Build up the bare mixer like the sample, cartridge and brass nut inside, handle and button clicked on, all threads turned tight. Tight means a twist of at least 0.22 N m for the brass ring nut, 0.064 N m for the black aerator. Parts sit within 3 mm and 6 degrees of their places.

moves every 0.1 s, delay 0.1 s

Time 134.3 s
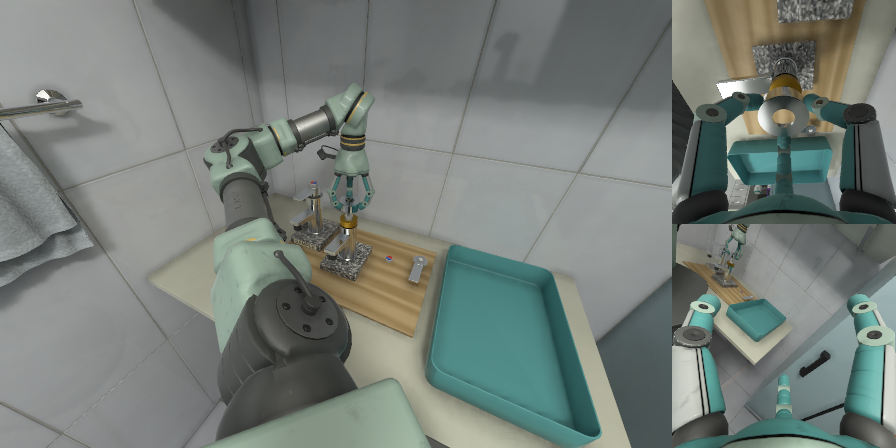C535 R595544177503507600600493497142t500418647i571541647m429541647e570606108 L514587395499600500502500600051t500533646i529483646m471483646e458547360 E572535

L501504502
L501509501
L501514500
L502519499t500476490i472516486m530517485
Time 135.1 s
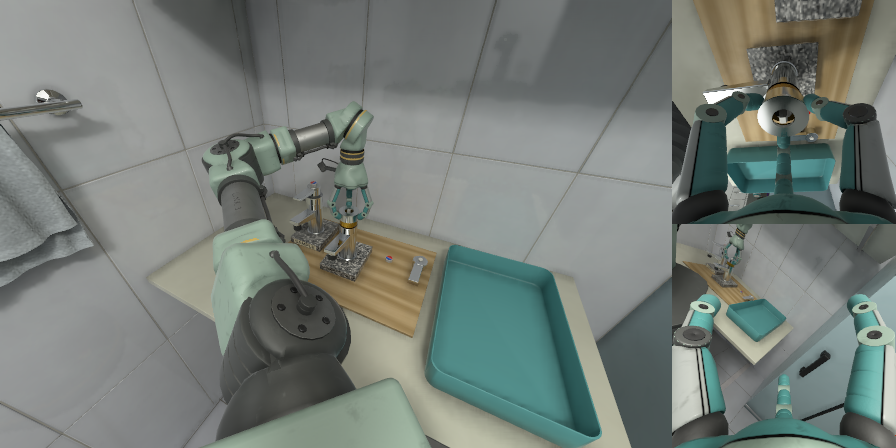C535 R595544177503507600600493497142t500418647i571541647m429541647e570606108 L514598395499600500501500600051t500533646i529483646m471483646e457549359 E572535

L501510499
L501510499
L502508499
L502505499
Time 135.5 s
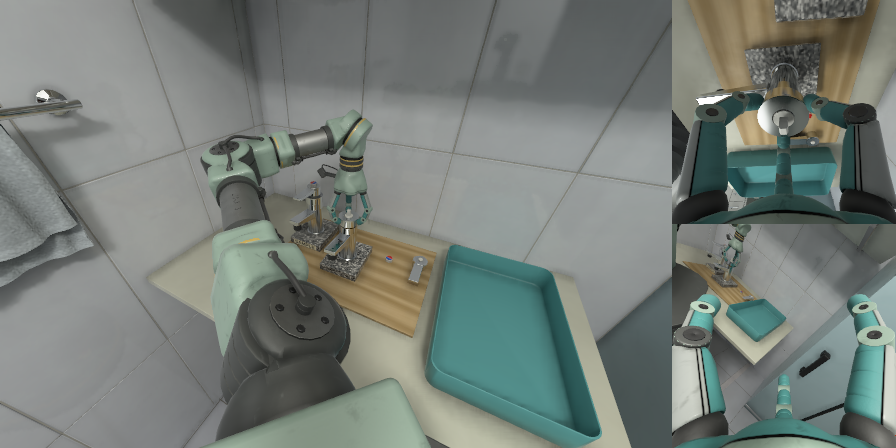C535 R595544177503507600600493497142t500418647i571541647m429541647e570606108 L514601395499600500502500600051t500533646i529483646m471483646e456549359 E572535

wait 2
Lt500482494i477513491m523514490
Lt500494498i492504498m508505498
Lt500501500i501500500m499500500
Lt500502500i502499500m498499500
L502501500t500503500i502499500m498499500
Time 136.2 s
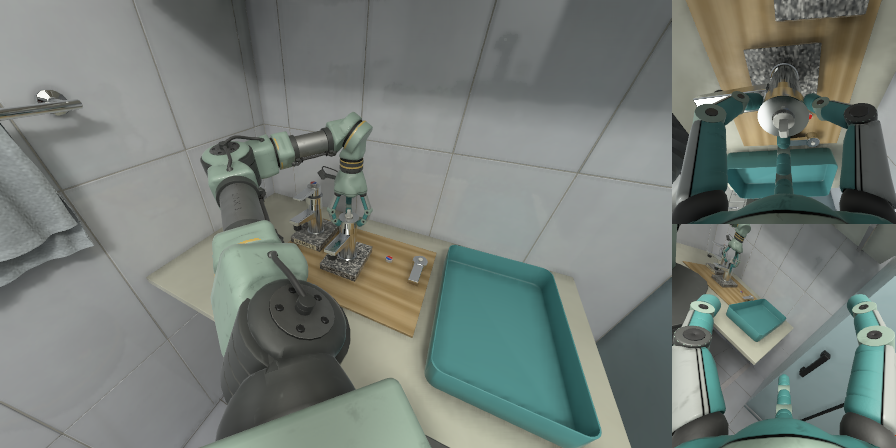C535 R595544177503507600600493497142t500418647i571541647m429541647e571606108 L514602395500600500502500600053t500534646i530482646m470482647e456549359 E572535

Lt500504500i503498500m497498500
Lt500507500i506497500m495497500
Li505497500
Li503498500
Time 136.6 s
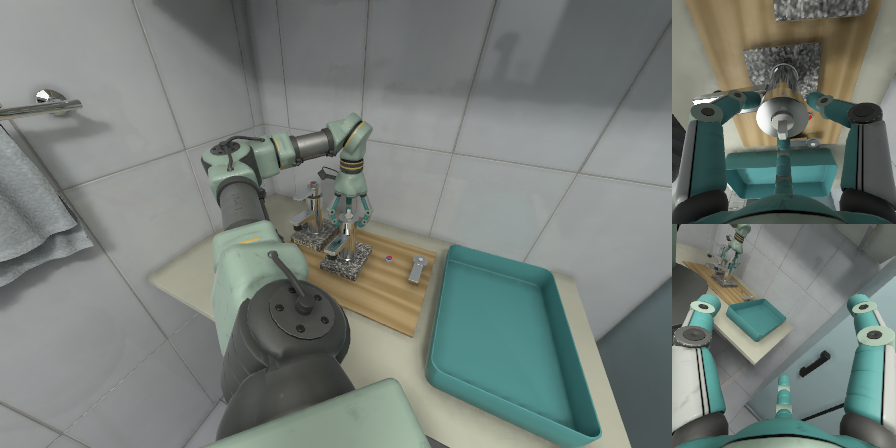C535 R595544177503507600600493497142t500418647i571541647m429541647e571606108 L514602395499600500502500600062t500539646i534480646m466480647e456550359 E572535

hold
L501497499m499500500
L501490499
L503482499500499500500
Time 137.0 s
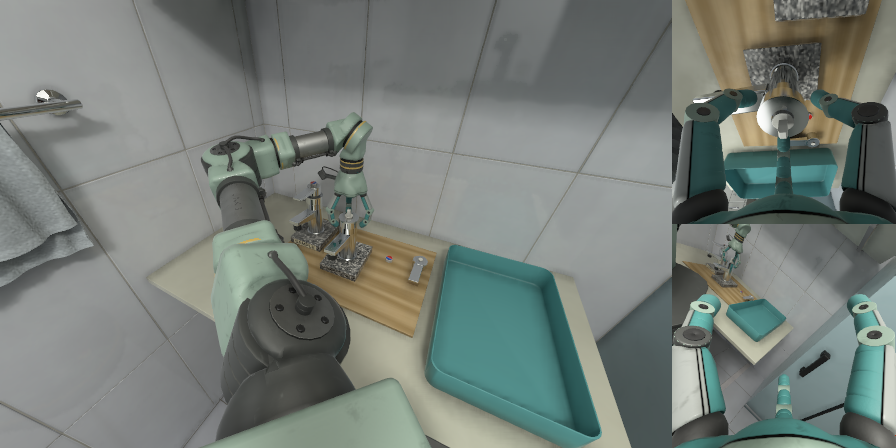C535 R595544177503507600600493497142t500418647i571541647m429541647e570606108 L514602395499600500502500600068t500542646i537479646m464479647e456550359 E572535

L511475498500494500500
L523476496500487500500
L540488495500476500500
L554503493499467500500
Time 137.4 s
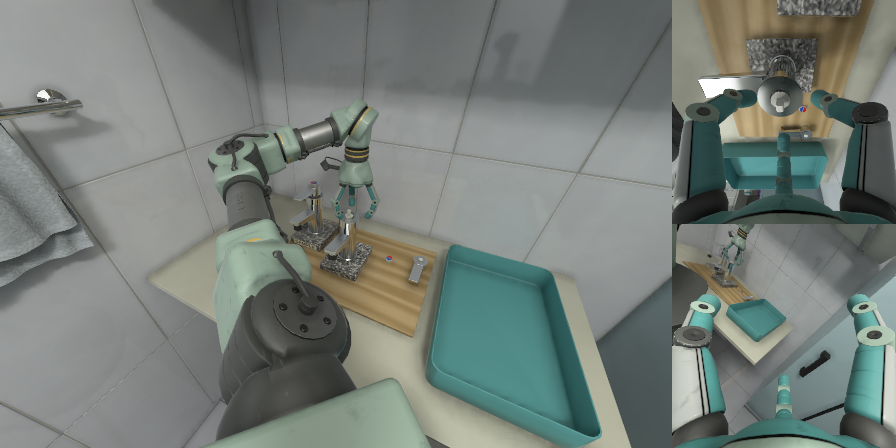C535 R595544177503507600600493497142t500418647i571541647m429541647e571606108 L521593395500600500487500599068t500542646i537479646m463479647e462551362 E572535

L562514492499463500500
L564517492499462499500
L564517492499462499500
L564518492499461499500
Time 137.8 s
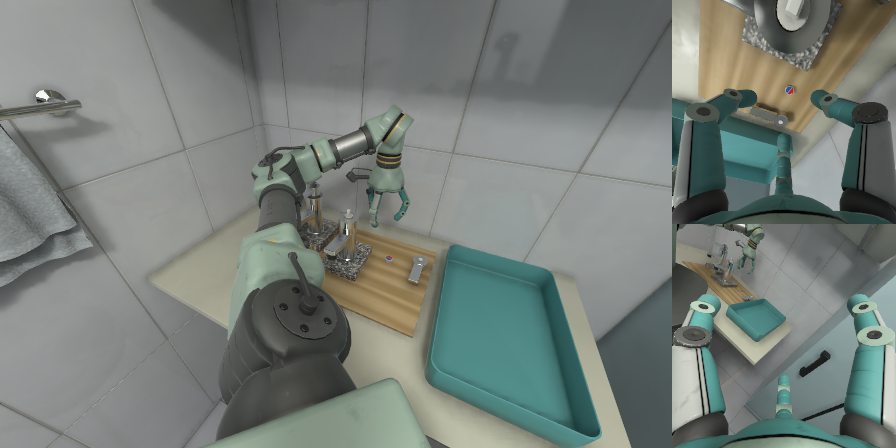C535 R595544177503507600600493497142t500418647i571541647m429541647e570606108 L540598392501600498448502586068t500542646i537479646m463479647e476558366 E572535

L563519491499461500500e552517503
L561521492499461500500e549512500
L553530493499459500500e542515498
L543540494498458500500e533522496
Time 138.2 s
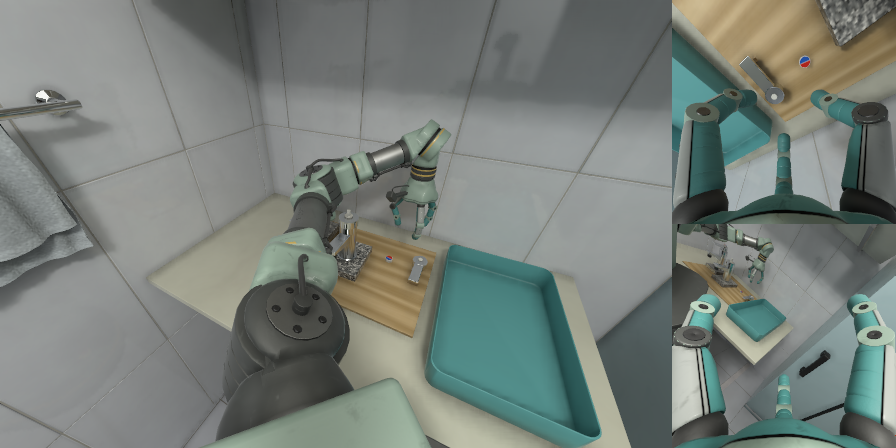C535 R595544177503507600600493497142t500418647i571541647m429541647e570606108 L562606390502600497414503551068t500542646i537479646m463479647e496565368 E572535

L526547496498461500500e517529495
L511546498499468500500
L502538500499476500500
L500527499500483500500
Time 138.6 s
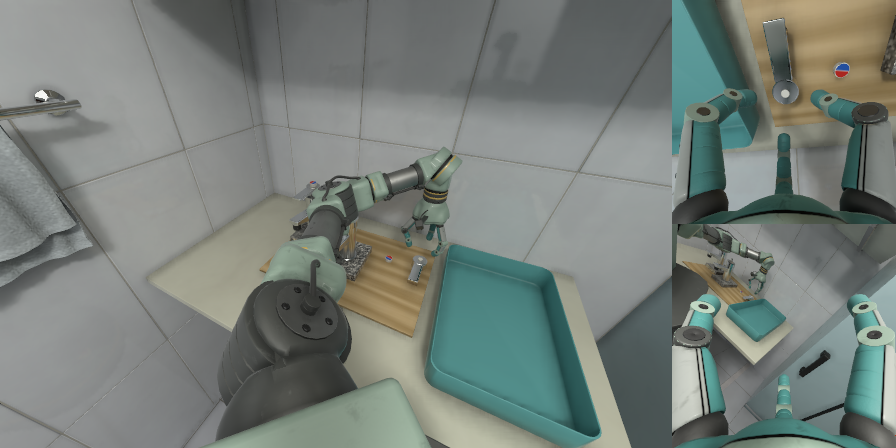C535 R594544177503507600600493497142t500418647i571541647m429541647e570606108 L570622388503600496400503508068t500542646i537479646m463479647e505573366 E572535

L501514499
L502506499500496500500
hold
hold
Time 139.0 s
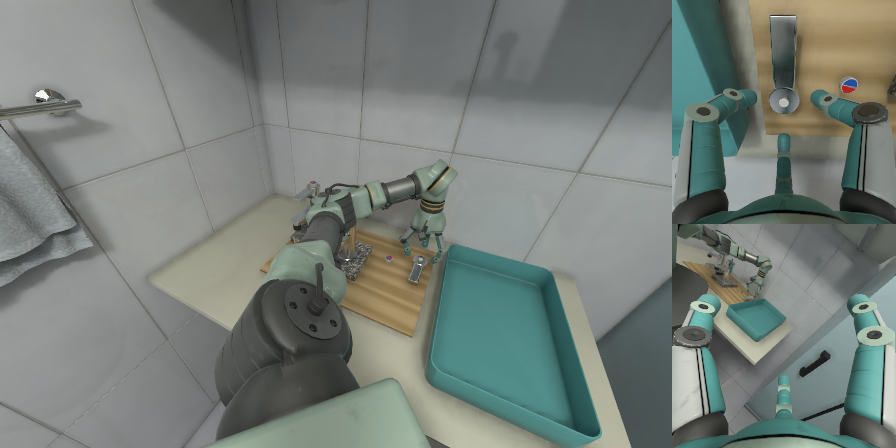C535 R594544177503507600600493497142t500418647i571541647m429541647e570606108 L570627388503600496400503496068t500542646i537479646m463479647e505577365 E572535

hold
L501506498t500497500i497502500m504502500
L501514497t500496500i496503500
L501521497t500496500m504502500
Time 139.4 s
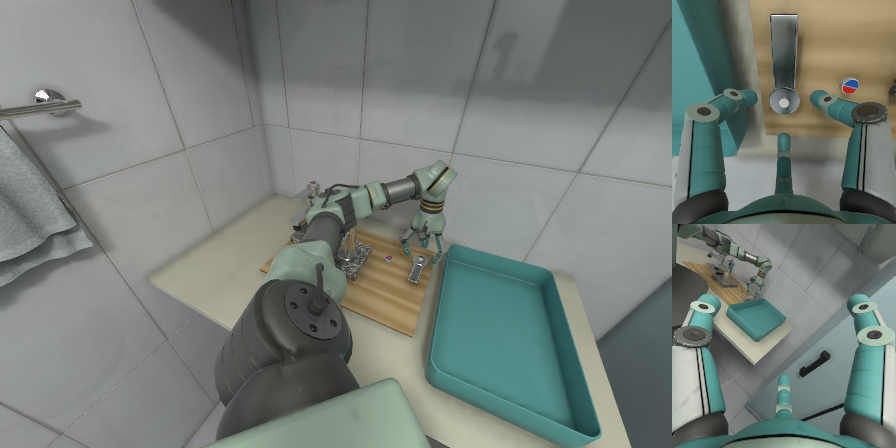C535 R595544177503507600600493497142t500418647i571541647m429541647e570606108 L570628388504600496400503496066t500541646i535479646m465480647e505578365 E572535

L501523498t500497500i496502500m504503499
L501519499t500489498i486508496m515509496
L502514499t500497500i495503499m505503499
L502508499t500502501i503499501m497498501
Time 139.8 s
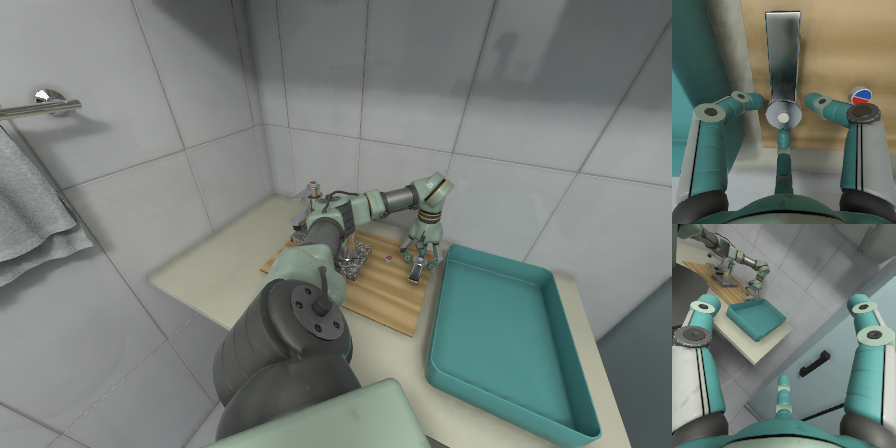C535 R595544177503507600600493497142t500418647i571541647m429541647e570606108 L570636388503600496400503496046t500533645i526485645m474485645e504581364 E572535

Li507496502m492495502
hold
Lm498499500
hold
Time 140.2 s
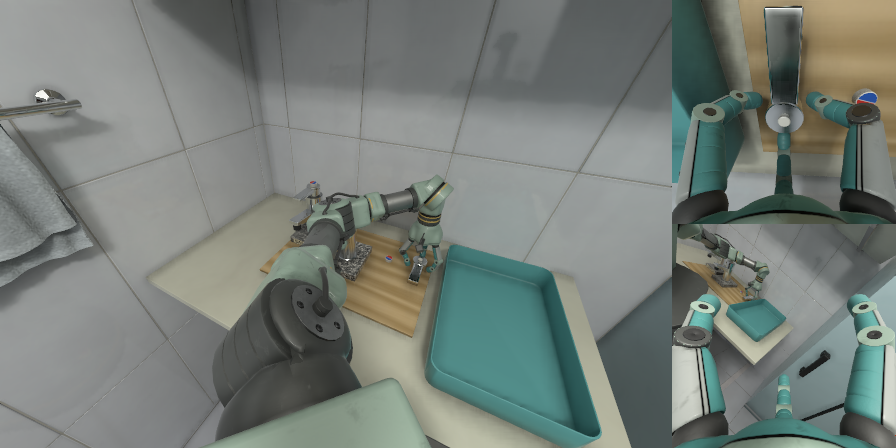C535 R595544177503507600600493497142t500418647i571541647m429541647e570606108 L570637388503600496400503496058t500537647i532482646m468481646e504582364 E572535

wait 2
Lt500495500i496502500m504502500
hold
Lt500495500
Lt500495500i496502500m504502500
Lt500495500i496502500m504502500
Lt500495500i496502500
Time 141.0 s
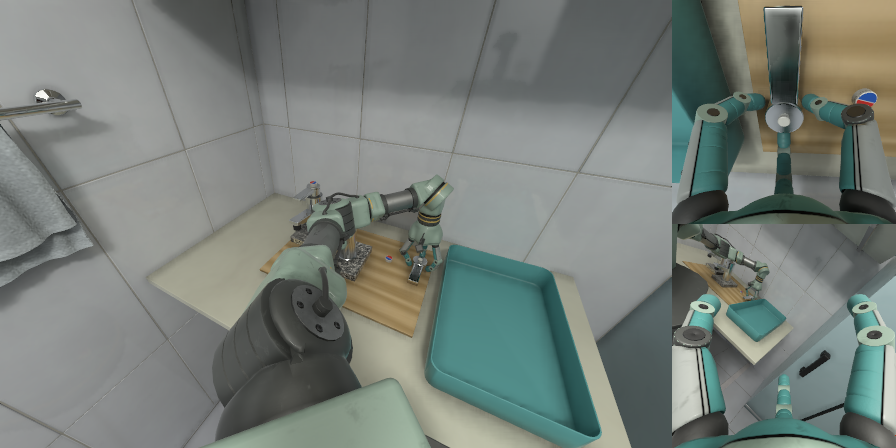C535 R595544177503507600600493497142t500418647i571541647m429541647e570606108 L570637388503600496400503496048t500531647i528484646m472484646e504582364 E572535

Lt500495500i496502500m503502500
Lt500499500i496502500m504502500
Lt500499499i500501500m500501500
Lt500488495i487508494m514509494
Lt500476489i474515485m527516485
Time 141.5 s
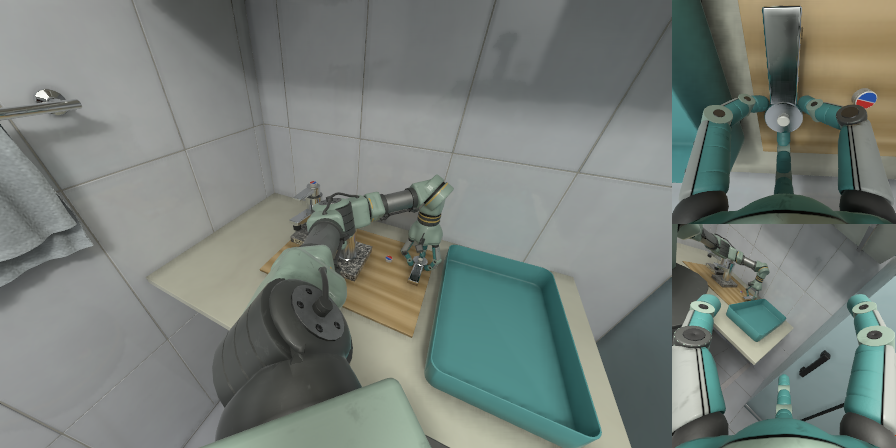C535 R595544177503507600600493497142t500418647i571541647m429541647e570606108 L570637388503600496400503496041t500527647i524486647m475485647e504582364 E572535

Lt500470484i465520477m535520477
L501494499i467519478
L501485499i468519479
L501472499t500474487i472518482m531519480
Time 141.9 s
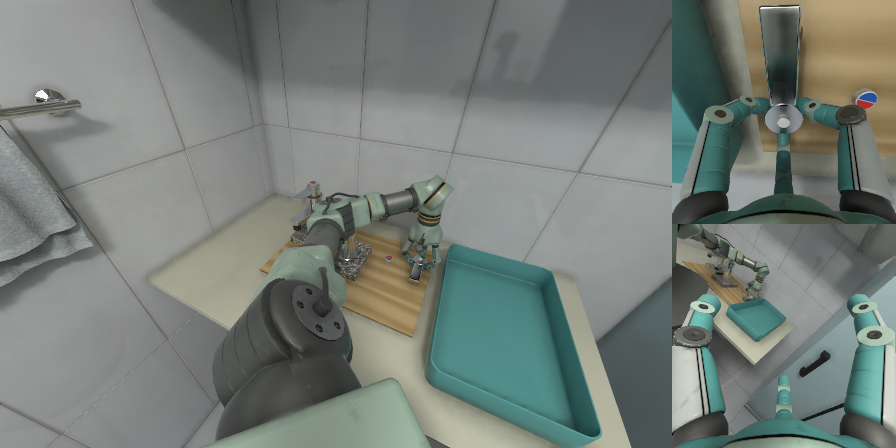C535 R594544177503507600600493497142t500418647i571541647m429541647e570606108 L570637388503600496400503496035t500524646i521486645m477485646e504582364 E572535

L501459499t500480491i478515488m524516487
L501447499t500479490i477516486m526517485
L501438499t500476488i473517483m529519482
L501433499t500473486i470519480m532520479e502462505
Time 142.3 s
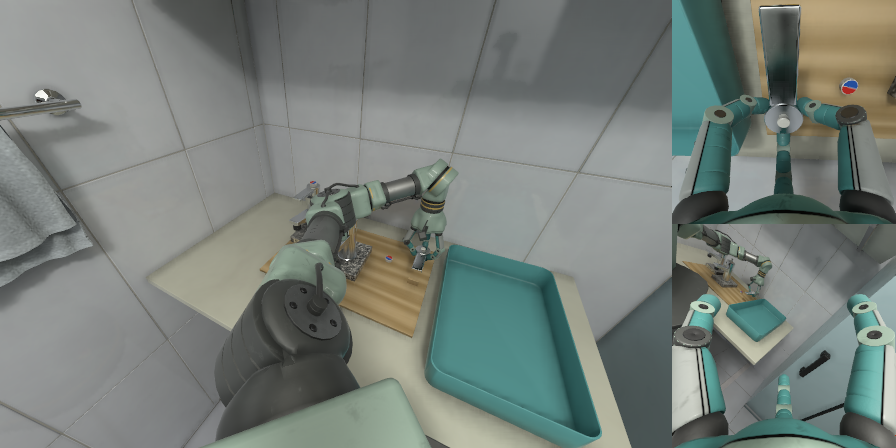C535 R594544177503507600600493497142t500418647i571541647m429541647e570606108 L570624388504600496400503496036t500525646i522487645m476485646e504576365 E572535

L501432499t500472485i469520479m533521477e501457504
L493436501e495458504
L479443502
L462456504500499500500
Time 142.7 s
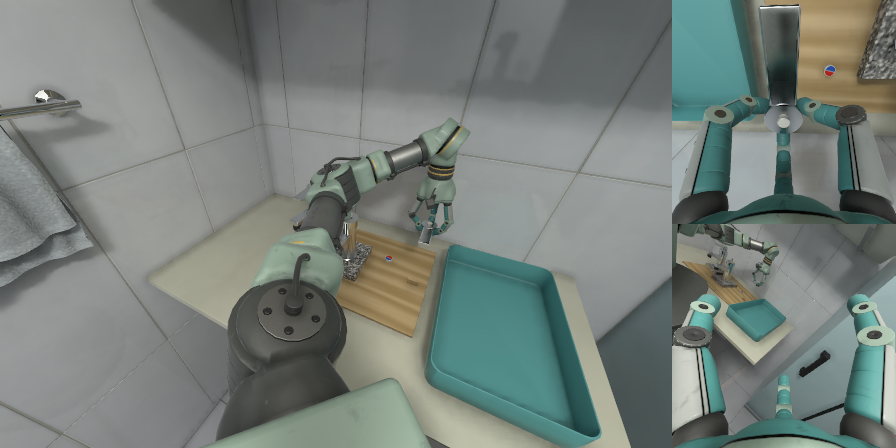C535 R594544177503507600600493497142t500418647i571541647m429541647e570606108 L570601388504600496400504496035t500524646i521487645m477486646e505562367 E572535

L447473506
L438487507
L435494508
L435495508
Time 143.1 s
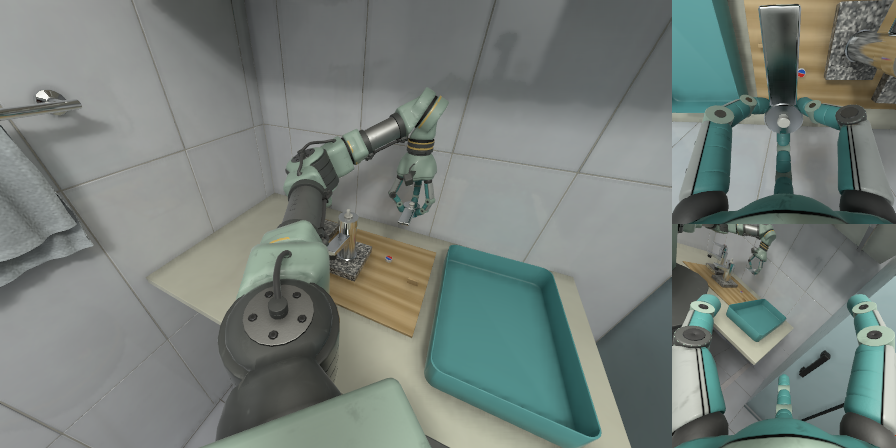C535 R594544177503507600600493497142t500418647i571541647m429541647e570606108 L552589390504600497400504495035t500524646i521487645m477486645e491556368 E572535

L436495507
L439495506
L444495506
L455496505
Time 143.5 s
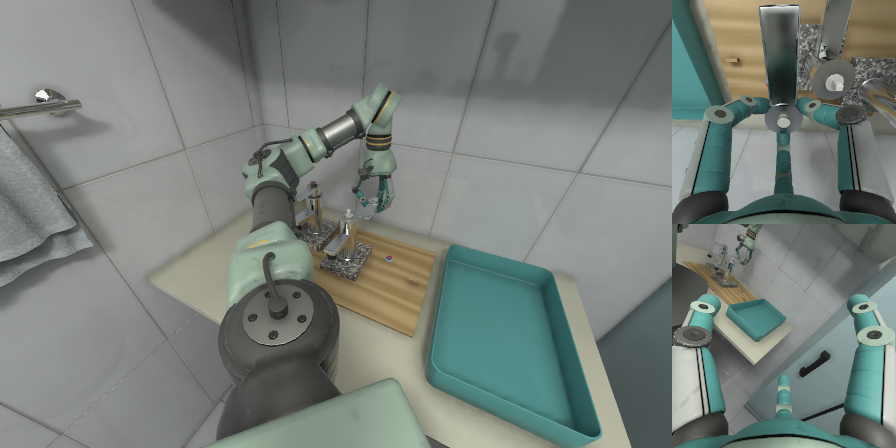C535 R595544177503507600600493497142t500418647i571541647m429541647e570606108 L529587393504600497400504495035t500524646i521487645m477486645e470555365 E572535

L467497504e473493489
L480498502
hold
hold
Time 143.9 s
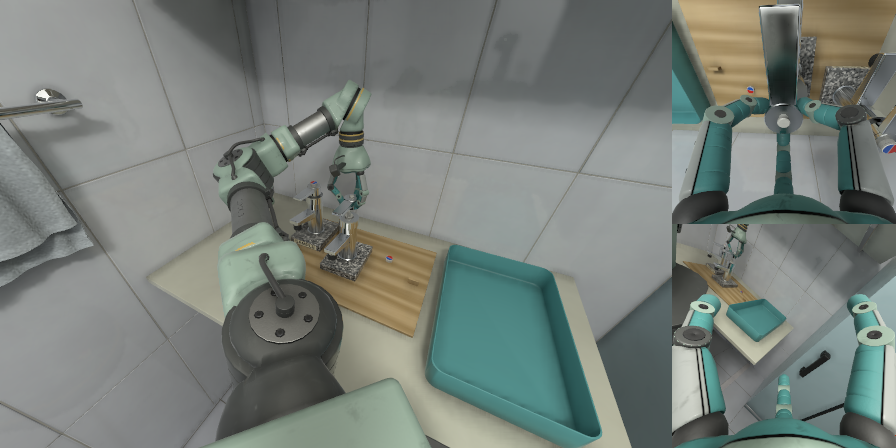C535 R595544177503507600600493497142t500418647i571541647m429541647e571606108 L514586395504600496400504495035t500524646i521487645m477486645e459553361 E572535

L502499499
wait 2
L502500499
L502501499500502500500
L502503498500503500500
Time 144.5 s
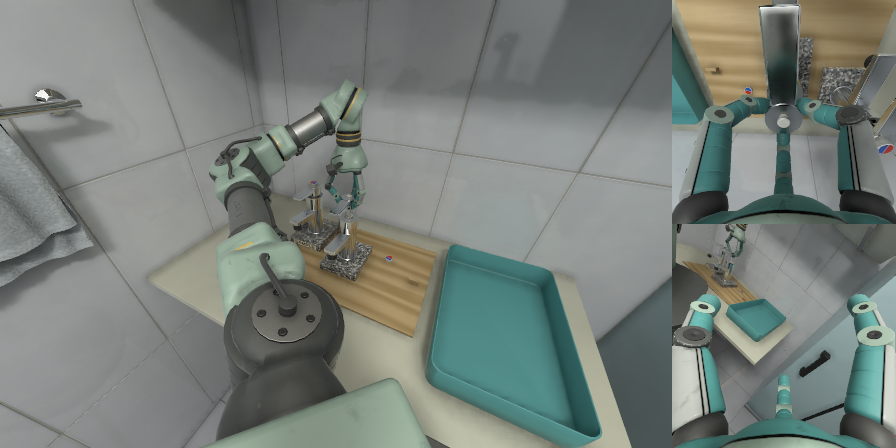C535 R595544177503507600600493497142t500418647i571541647m429541647e571606108 L514586395504600496400504495035t500524646i521487645m477486645e459553361 E572535

L502504499
L502505499e496498498
L502505499
L501505499
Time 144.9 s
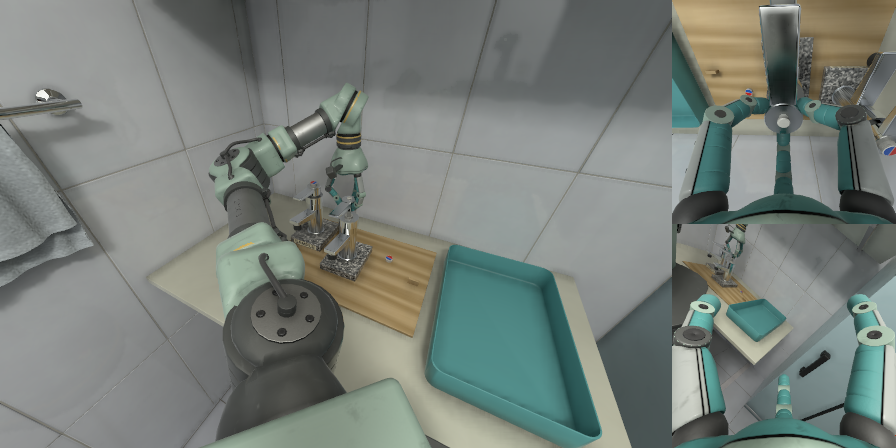C535 R595544177503507600600493497142t500418647i571541647m429541647e571606108 L514588395504600496400504498035t500524646i521487645m477486645e458553360 E572535

L501505499
L501505499
L501506499i470521479m533522477
L501506499
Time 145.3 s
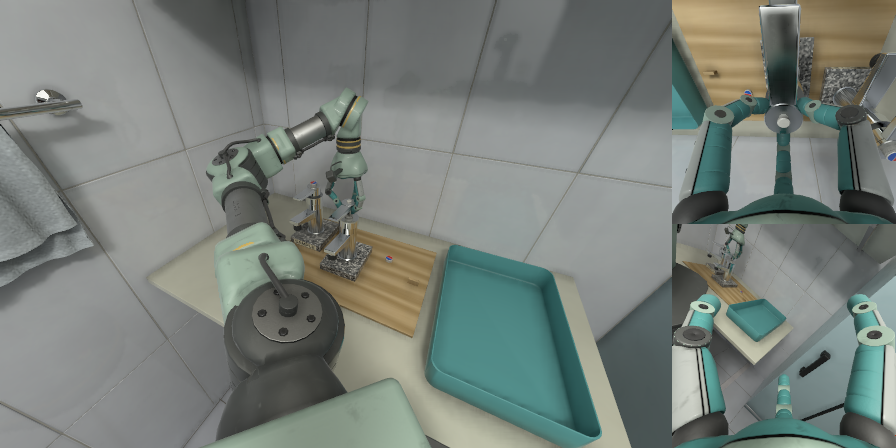C535 R595544177503507600600493497142t500418647i571541647m429541647e571606108 L514590395504600496400504498035t500524646i521487645m477486645e457553360 E572535

L502505499
L502505499
L502505499
L501504499
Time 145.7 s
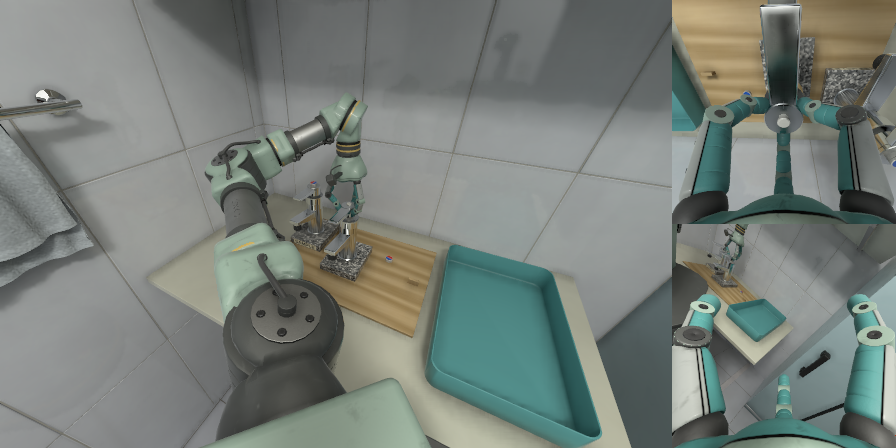C535 R595544177503507600600493497142t500418647i571541647m429541647e571606108 L514592395504600496400504498035t500524646i522487645m477486645e457554360 E572535

hold
hold
L502505498t500469482i466523474m536524472
L502510498t500466480i463524471m539525469
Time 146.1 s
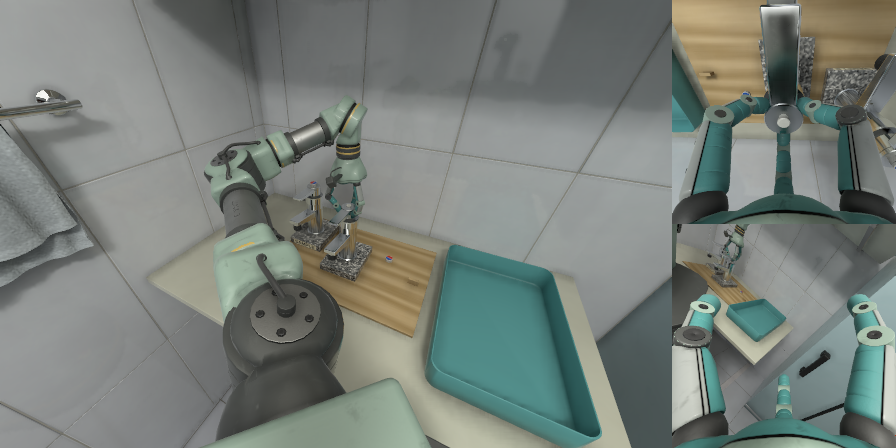C535 R595544177503507600600493497142t500418647i571541647m429541647e570606108 L514593395504600497400504498035t500524646i522487645m477486645e456554360 E572535

L502513498i463525470m539526468
L502516498t500465479i461523469m540524469
L502518499
L502518499
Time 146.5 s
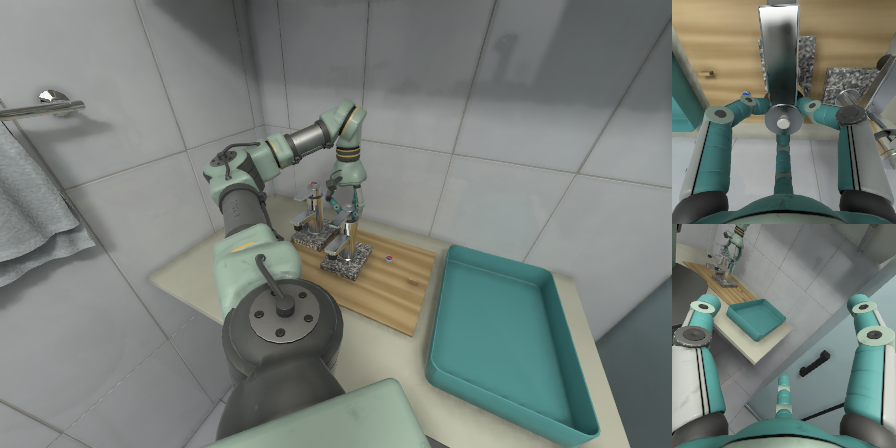C535 R595544177503507600600493497142t500418647i571541647m429541647e571606109 L514595396505600498400505498034t500524645i521486644m477485644e456554361 E572535

L503518499
L503517499
L503511499
L502504499
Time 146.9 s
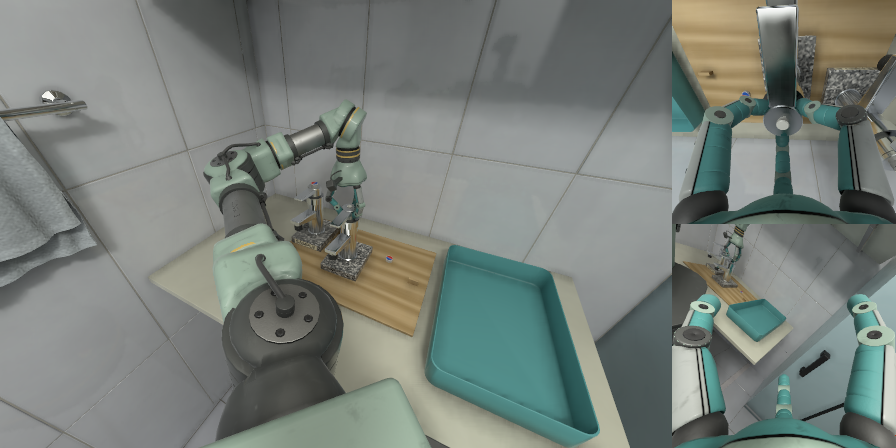C535 R595544178503507600600493497142t500418647i571541647m429541647e571606110 L514595397505600498400505498034t500523645i520486644m477484644e457554361 E572535

L502499499
L502495499
L502494499
hold
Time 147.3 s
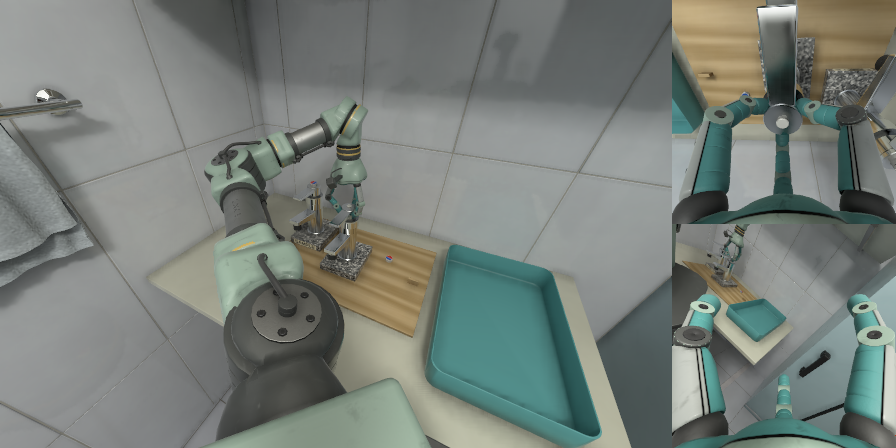C535 R595544177503507600600493497142t500418647i571541647m429541647e571606108 L514594395503600496400503498034t500523645i521486645m478485645e457553360 E572535

hold
hold
hold
L501498498500500500500
hold
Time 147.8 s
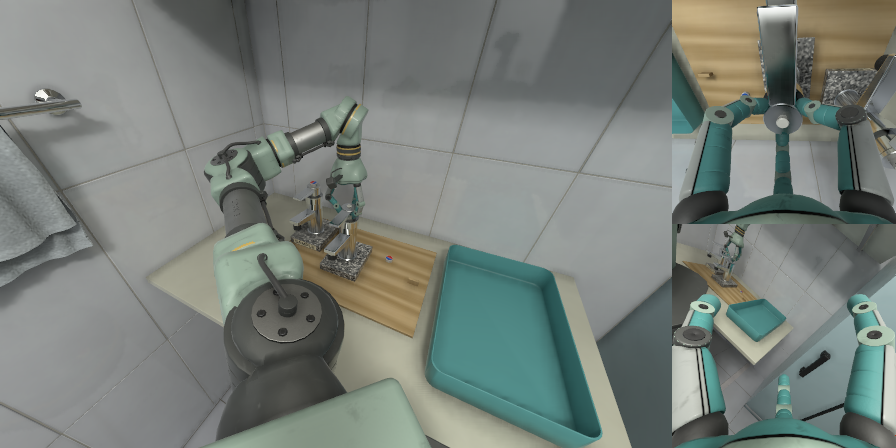C536 R595544177503507600600493497142t500418647i571541647m429541647e570606108 L514594395503600496400503498034t500523645i521486645m478485645e456553359 E572535

hold
hold
L501499499500500500500
hold
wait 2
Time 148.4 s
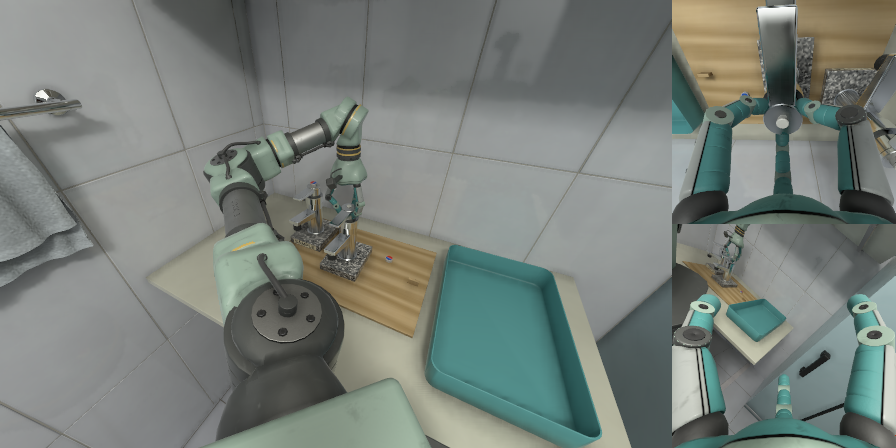C535 R595544177503507600600493497142t500418647i571541647m429541647e570606108 L513594395503600497400503498034t500523645i521486645m478484645e456553359 E572535

hold
Li461524467
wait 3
Lt500480491i475515486m524516487
Lt500498499i497502499m503502499
Lt500501500i501500500m499500500
Lt500502500i502499500m499499500
Lt500503500i502499500m498499500
Lt500507500i505498500m495498500
Lt500508501i507498500m493498501
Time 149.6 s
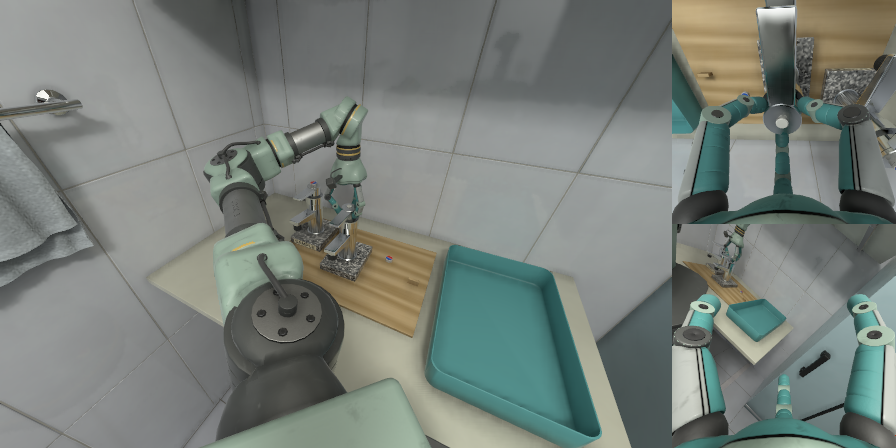C535 R595544177503507600600493497142t500418647i571541647m429541647e570606108 L513594395503600497400503498041t500526645i524484646m475482646e456553360 E572535

Lm495499501
L502500499t500504501m498501501
hold
L502496499
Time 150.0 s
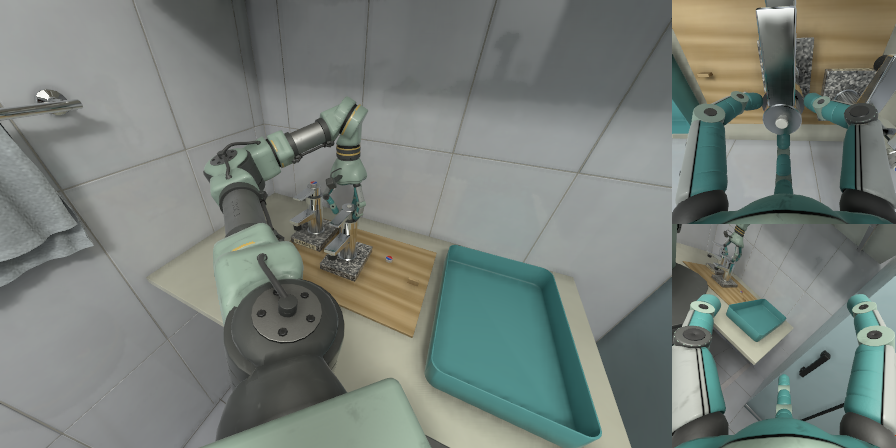C535 R595544177503507600600493497142t500418647i571541647m429541647e571606108 L513594395503600497400503498055t500535646i530482646m469481647e456553360 E572535

L502487499499500500500
L506477499499502500500
L515470499500505500500
L529471499501508500500
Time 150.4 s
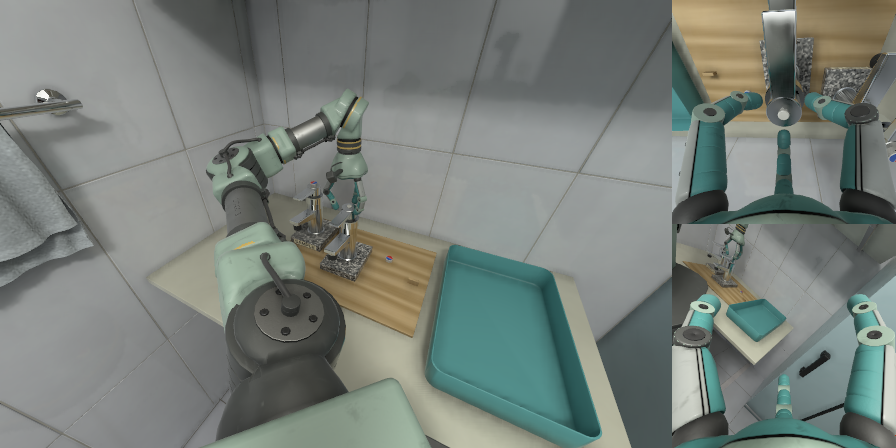C535 R595544177503507600600493497142t500418647i571541647m429541647e571606108 L515588395503600496400503500055t500535647i531482646m469482647e460552361 E572535

L547480499501510500500
L555491499501510500500
L549498499501508501500
L538499499501506501500
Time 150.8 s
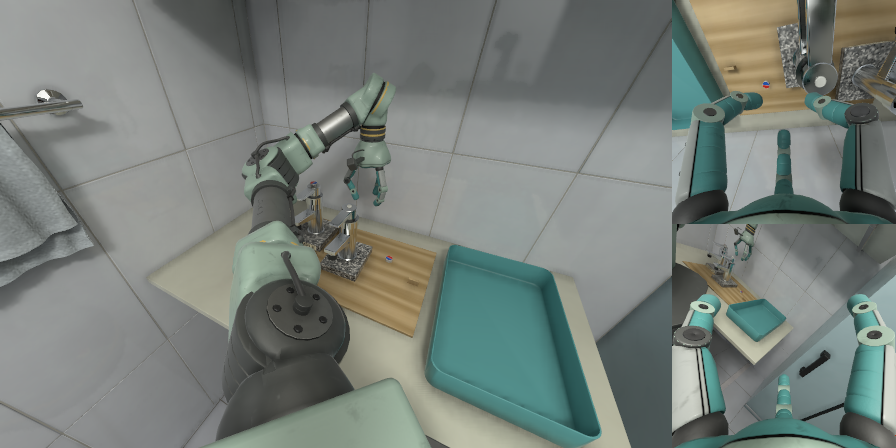C535 R595544177503507600600493497142t500418647i571541647m429541647e570606108 L530583395503600497401504511055t500535647i531482646m469482647e472555365 E572535

L530498499501505500500
L528498499501505500500
L529511499501507500500
Re502498500 L531529499501511501500e514505501
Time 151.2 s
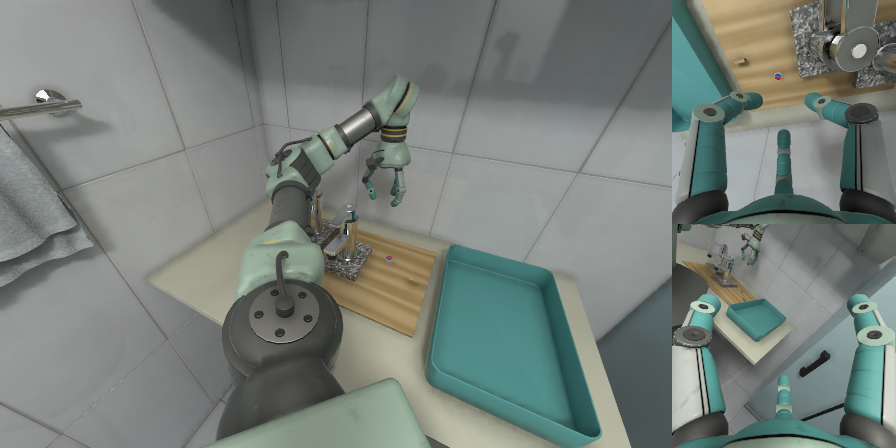C535 R595544177503507600600493497142t500418647i571541647m429541647e570606108 L540583395502600497402503518055t500535647i531482646m469482647e484556367 E572535

L526549499501513501500e503510500
L516560500501513500500e494512499
L506564499501511500500
L501565499501511500500
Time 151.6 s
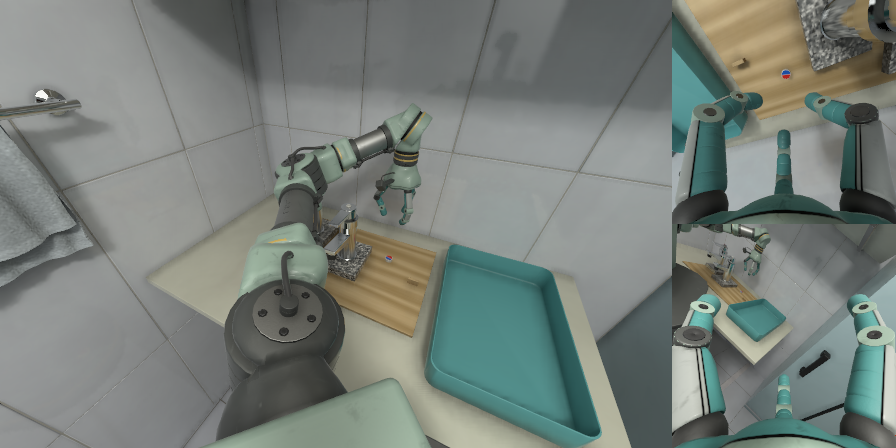C535 R595544177503507600600493497142t500418647i571541647m429541647e570606108 L548600395501600498406501533055t500535647i531482646m469482647e487558368 E572535

L501560499501510500500
L502555499501510500500
L502544499501508500500
L502533499501506500500
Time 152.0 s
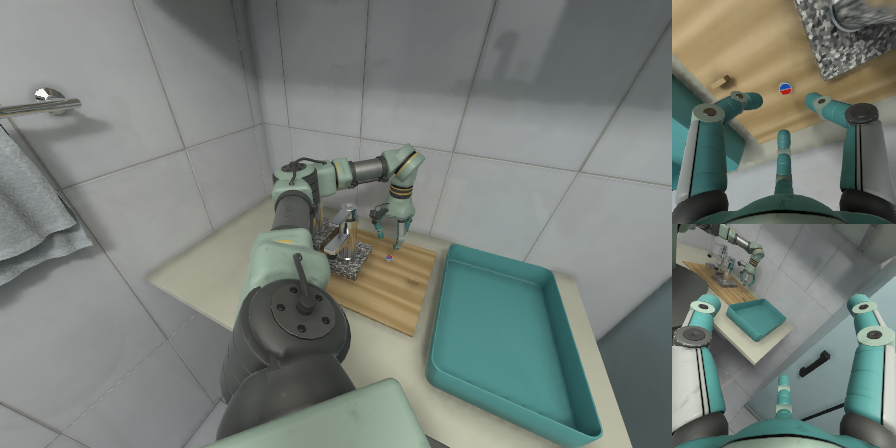C535 R595543177503507600600493497142t500418647i571541647m429541647e571605108 L548622395500600499410501544055t500535647i531482646m469482647e485563367 E572535

L501519500
L501509500
hold
hold
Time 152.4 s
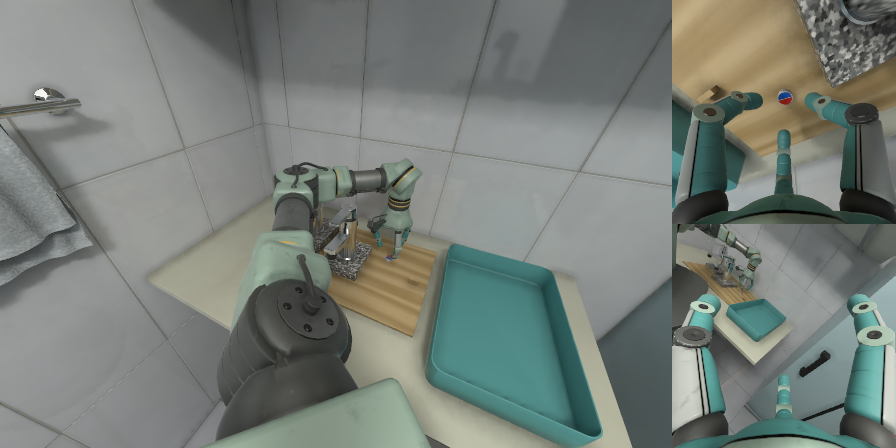C535 R595543177503507600600493497142t500418647i571541647m429541647e571605108 L548629395500600500412500548055t500535647i531482646m469482647e485565367 E572535

L501500499500502500500t500499500m501501500
L501505499500506500500t500495500i493504501m505503500
L501511500500512500500i491505501
L501519500501518500500t500495500i495503500m505503500
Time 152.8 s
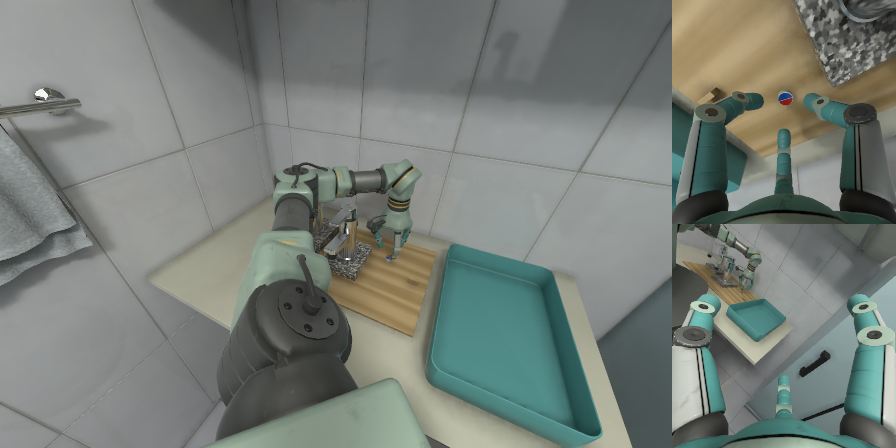C535 R595543177503507600600493497142t500418647i571541647m429541647e571605108 L548630395501600500414501552049t500532647i528483647m472484647e485565367 E572535

L501523500501521501500t500495500i496503500m505503500
L501522499501516501500t500495500
L501517499t500494498i490506497m508505497
L501510499500502500500t500499500i499501500m501501500
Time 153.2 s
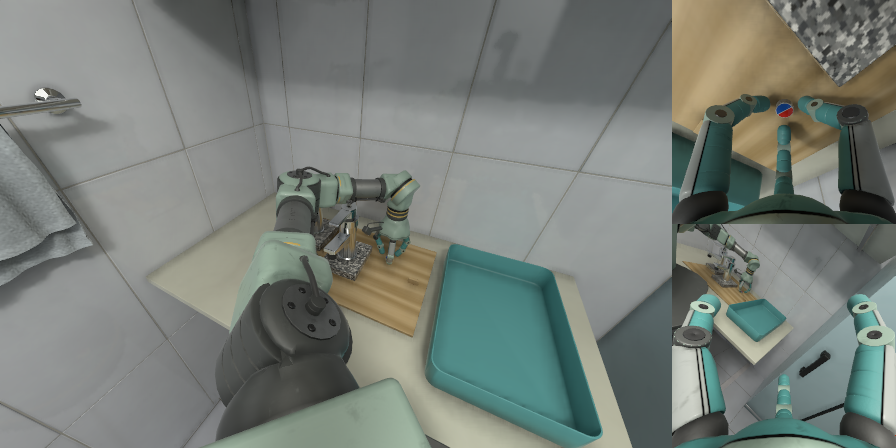C535 R595543177503507600600493497142t500418647i571541647m429541647e571605108 L548637395500600500428500569036t500526646i523487647m477487647e485567367 E572535

hold
Lt500501501
Li503498501
hold
Lt500496500i497501500m503501500
Lt500495500i496502500m504502500
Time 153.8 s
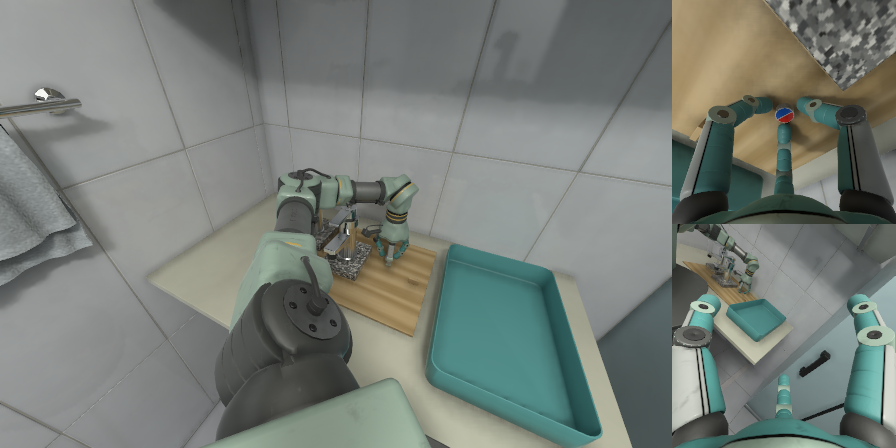C535 R595543177503507600600493497142t500418647i571541647m429541647e571605108 L548639395500600500428500569033t500525647i521488646m479488646e486568367 E572535

Lt500495500
Lt500495500i496502500m504502500
Lt500495500i496502500m504502500
Lt500495500i496503500m504502500
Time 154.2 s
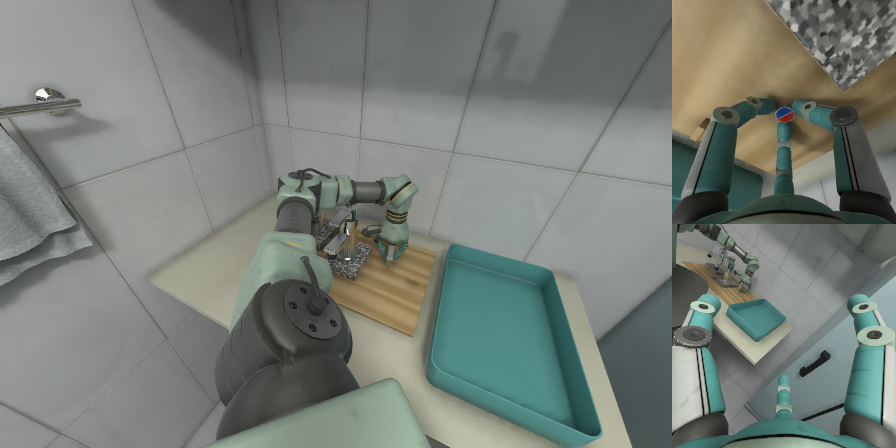C535 R595543177503507600600493497142t500418647i571541647m429541647e571605108 L548639395500600500428500569023t500518647i517490647m483490647e486568367 E572535

Lt500501500i495503500m500501500
Lt500501500i498501500m499500500
Lt500495498i495503498m505503498
Lt500491496i491505495m510506495
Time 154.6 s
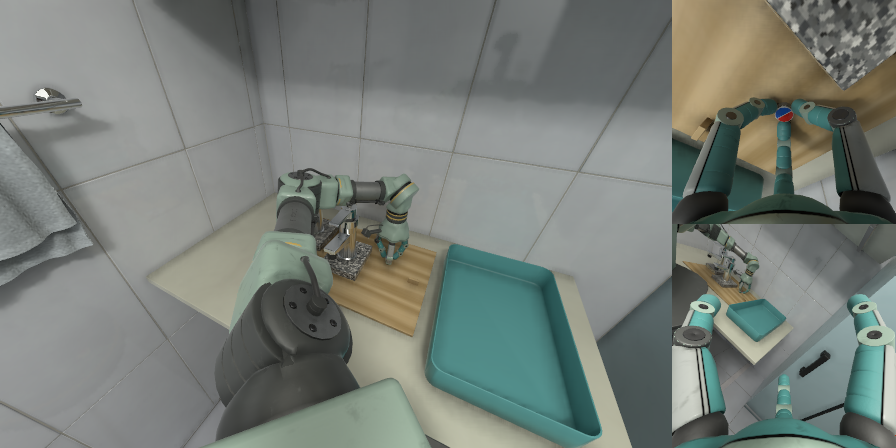C535 R595543177503507600600493497142t500418647i571541647m429541647e571605108 L548639395500600500428500569022t500519647i516491647m483490647e486568367 E572535

L502499500t500489496i488507494m513508494
L502491500t500491496i489506494
L501481500500498500500
L501466499500491500500i489506494m511507494
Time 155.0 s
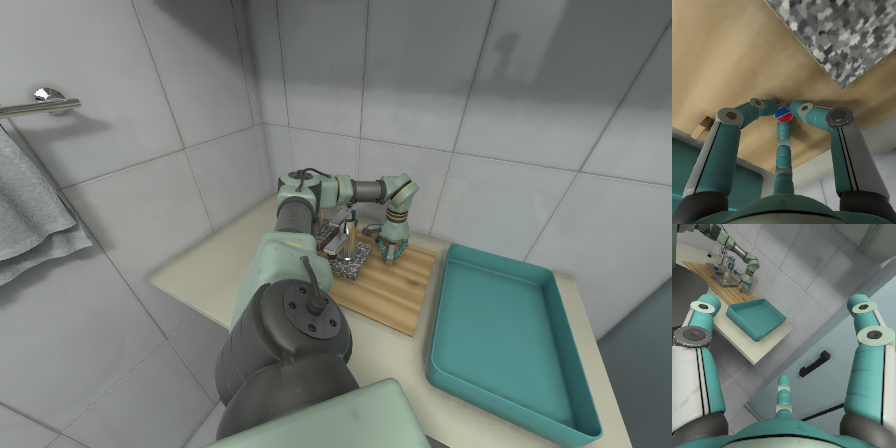C535 R595543177503507600600493497142t500418647i571541647m429541647e571605108 L548637395500600500428500569018t500516646i515492646m485491647e486568367 E572535

L501454499500481500500
L502443498500471500500
L501438499500464500500
L502434499500460500500
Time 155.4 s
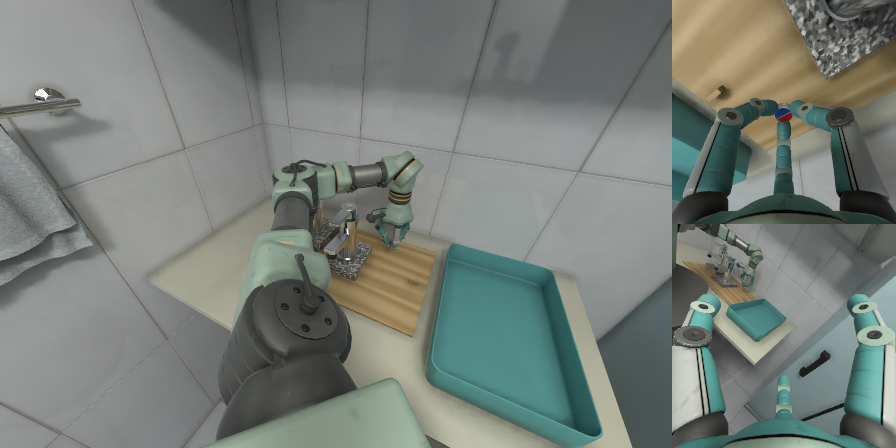C535 R595543177503507600600493497142t500418647i571541647m429541647e571605108 L548621395500600500413500549018t500516646i515492646m485491647e484564367 E572535

L501434500500459500500
L501434499500459501500
L497436499499457501500
L483444498499453501500e496480498
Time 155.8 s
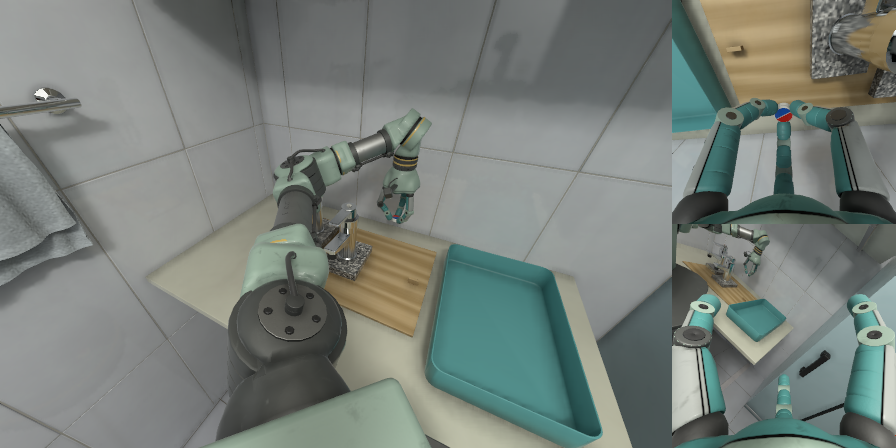C535 R595543177503507600600493497142t500418647i571541647m429541647e571605108 L548597395500600501400500500018t500516646i515492646m485491647e487559368 E572535

L466456499499450500500
L448475499500451500500
L440492499500456500500
L442501499500462501500
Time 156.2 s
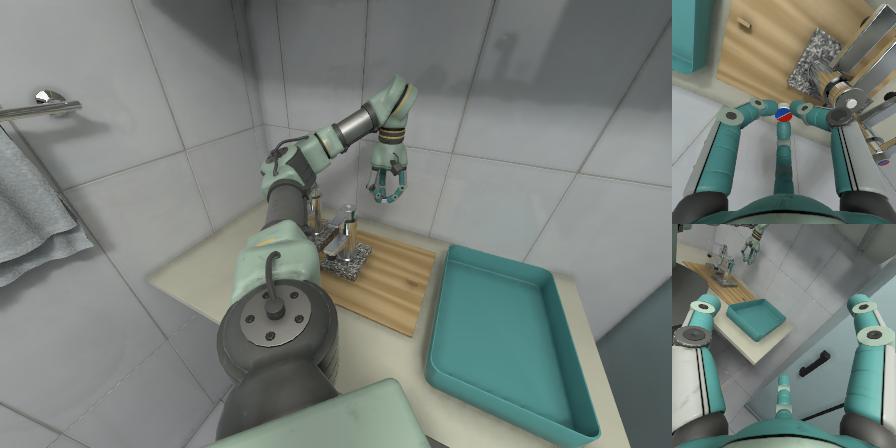C535 R594544177503507600600493497142t500418647i571541647m429541647e570606108 L534583395501600500418501442018t500516646i515492646m485491647e481555367 E572535

L450503499499468501500
L463502499499475501500
L474501499500482501500
L487500499
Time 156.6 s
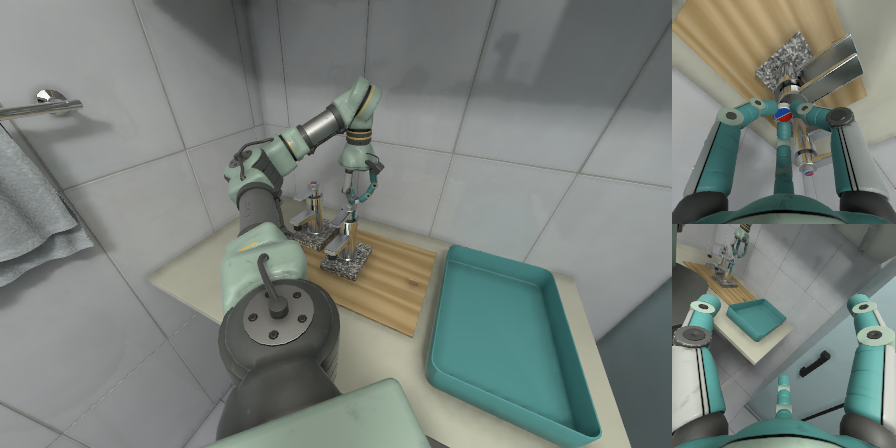C535 R595544177503507600600493497142t500418647i571541647m429541647e570606108 L517584395500600500446500416018t500516646i515492646m485491647e465555363 E572535

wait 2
L502499500500500500500
Li489505495m512506494
L501499499
hold
